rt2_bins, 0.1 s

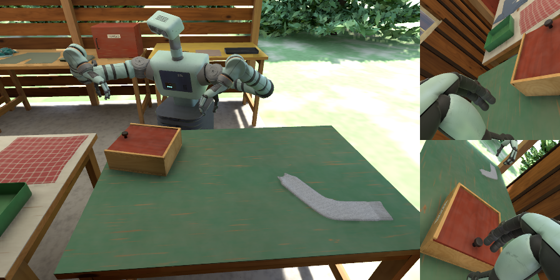R 522 -190 253, 3 7 -100, 28 96 8, 40, tips 13 13 104, 18 66 106, 3 66 106. L 539 313 253, 10 -8 -99, -79 60 -13, 46, tips 13 -10 104, 18 -68 105, 3 -69 105. Base. Camera 1353 545 670, -81 -22 -55, -27 96 0

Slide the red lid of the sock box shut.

1 128 128 128 128 128 128 128 128 128 128 128 128 128 128 128 128 128 128 128 128 128 128 110 128 128 128 128 128 128 128 128 128 128 128 128
